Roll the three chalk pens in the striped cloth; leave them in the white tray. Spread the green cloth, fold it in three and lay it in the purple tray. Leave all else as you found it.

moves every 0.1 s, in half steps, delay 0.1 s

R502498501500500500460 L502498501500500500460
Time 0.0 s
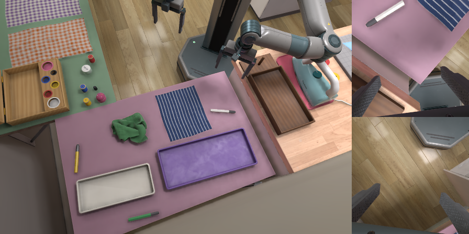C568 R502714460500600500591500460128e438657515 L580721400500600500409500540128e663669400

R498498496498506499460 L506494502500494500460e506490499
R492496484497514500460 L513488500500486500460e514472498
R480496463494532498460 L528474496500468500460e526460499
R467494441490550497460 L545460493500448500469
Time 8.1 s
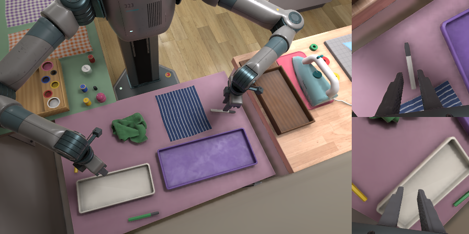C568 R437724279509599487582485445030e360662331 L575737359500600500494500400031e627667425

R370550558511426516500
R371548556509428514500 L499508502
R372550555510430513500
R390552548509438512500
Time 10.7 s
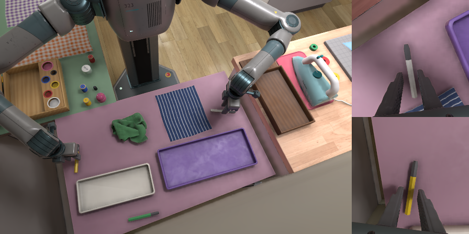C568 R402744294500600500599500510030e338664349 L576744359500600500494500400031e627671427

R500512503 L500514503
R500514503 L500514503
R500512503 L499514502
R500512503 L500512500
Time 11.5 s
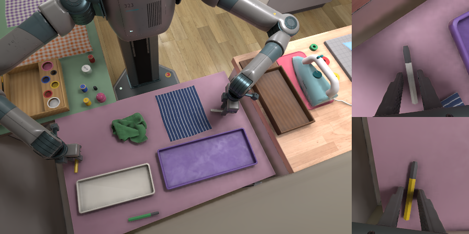C568 R402749294500600500599500510030e338666349 L576749359500600500494500400031e627674427

R502512501500498500500 L500514503
R500512503 L500514503
R500514503 L500514503
R500498503500500500500 L500498503
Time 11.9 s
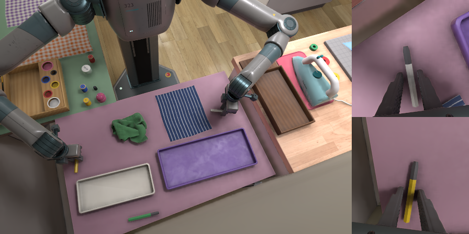C568 R402751294500600500599500510030e339667348 L576751359500600500494500400030e626675427

hold
hold
hold
hold
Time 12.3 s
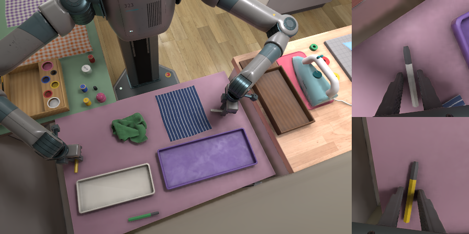C568 R402751294500600500599500510030e339667348 L576751359500600500494500400030e627675427

hold
R502496501 L500496500500498500500
hold
R503494500 L500494500
hold
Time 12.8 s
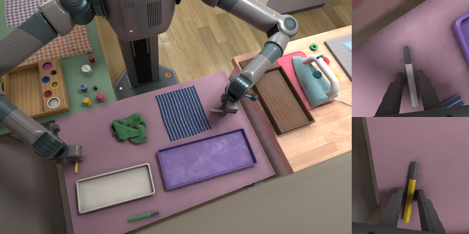C568 R402751294500600500599500510030e339667348 L576751359500600500495500400031e627675427

L500496500
R500496500500500500477 L500498500500500500477
L500496500
R502492501 L500492503
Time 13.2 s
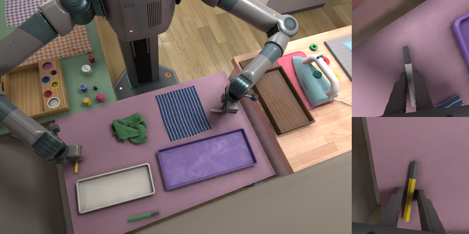C568 R403750294500600500599500510016e339667348 L576750359500600500495500400014e626674427

R504478505500498500500 L500476503
R510460507500494500500 L500458503
R529442519500486500500 L500440503
R552430531500478500500 L500434503
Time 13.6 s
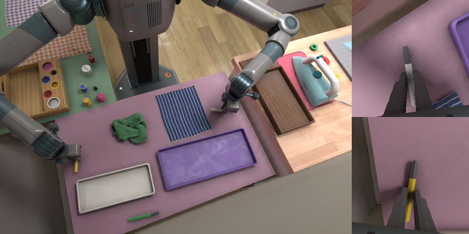C568 R403748294500600500599500511014e339666348 L576747359500600500495500400014e627673427

R580426547500466500500 L500448503
R598424555500458500500 L500468503
R609426561500454500500 L500486503
R612430563500452500500
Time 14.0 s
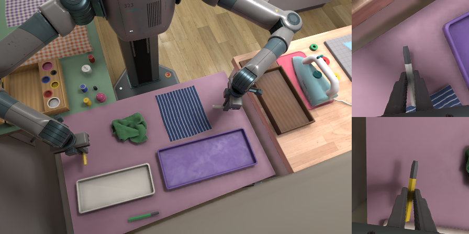C568 R416735301500600500595500531014e342664345 L576739359500600500495500400014e627669426

R616440566500452500500e566490442
R617450567500450500500e579494437
R620468569502448501500e586498434
R624482572503446500500e599506434
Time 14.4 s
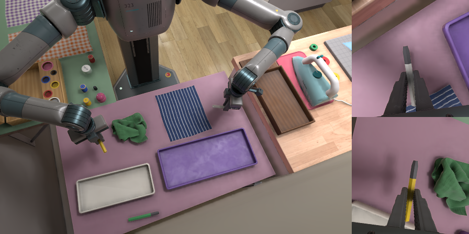C568 R435726312500600499583501555014e351663336 L576738359500600500495500400014e627669426

R626492571503446500500e612508433
R628496572501446498500
R628496572500446500500
R628496572500444500500
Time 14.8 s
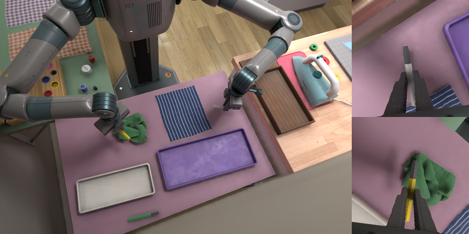C568 R455724323500600500563500578014e368663326 L576738359500600500495500400014e627669426

R628496572500444500500
R627498574501444498500
R627500574501446498500
R625504573501446498500
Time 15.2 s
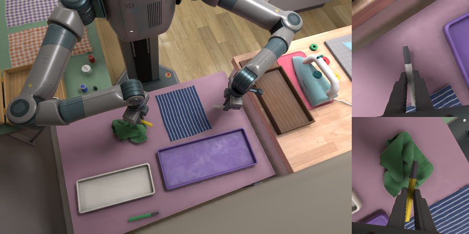C568 R476724335499600500535500594014e391665318 L576738359500600500495500400014e627669426

R622514570500448497500
R619528568500448497500
R616544566500450497500
R611556565501450498500
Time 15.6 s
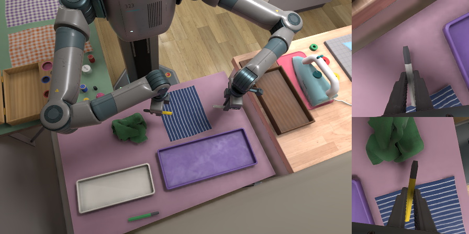C568 R496727346500600500506500600014e416668315 L576738359500600500495500400014e627669426

R611564562500452500500
R606566561498454499500
R594568555500460497500
R574568545500468497500
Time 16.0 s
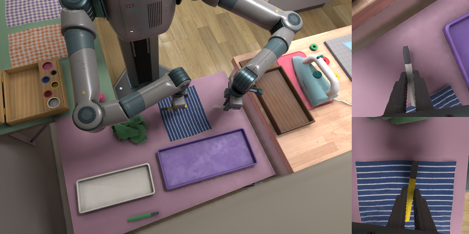C568 R515738356499600500479500598014e437674318 L576738359500600500495500400014e627669426

R546564529500480497500
R524554515
R506538505500496497500
R500522503
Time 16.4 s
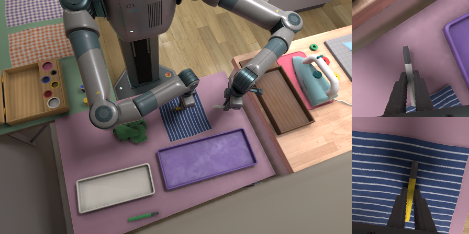C568 R523748361500600500467500595014e447680322 L576738359500600500495500400014e627669426

R497510500
hold
hold
hold
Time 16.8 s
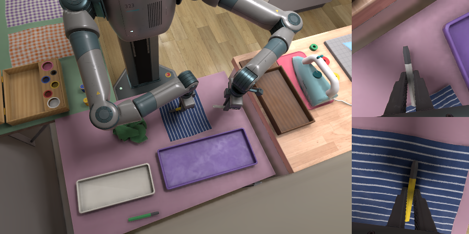C568 R523750361500600500467500594014e447682323 L576738359500600500495500400014e627669426

hold
hold
L497496500
R494498501 L494496501
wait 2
L497498500
hold
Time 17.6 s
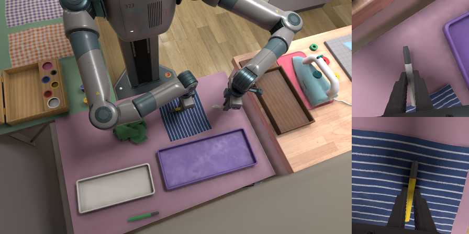C568 R522750361500600500467500594014e447682322 L576738359500600500495500400014e627669426

hold
R499496502500500500510
R498490499500500500506
R493474490500510500500 L493498502
R485460474500522497500 L485498504500498500500
R470454443502546494500 L460500507500492500500
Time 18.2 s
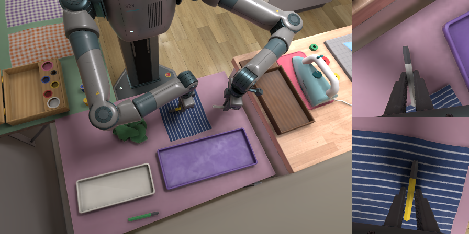C568 R522749361500600500468500595020e447681322 L576738359500600500495500400014e627669426

R459456415503570490510 L429502512500486500500
R446464391505590486500 L395504517498480499500
R440470379503600485500 L372506522500476500500e461522429
R437476374503606485500 L361508527500472500500
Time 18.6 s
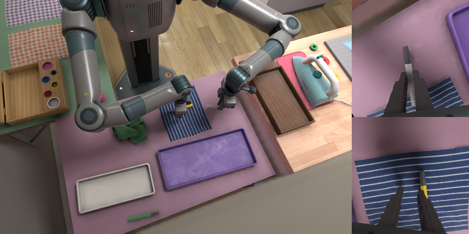C568 R517742349505600501501499600030e434678319 L567739360500600500502500400014e625671421

R438478372503606485500 L358508527500472500500
R437484369503608485500 L355510527500472500500
R437486366503608485500 L357510526500472503500
R434490367503608485500 L362514525500472503500
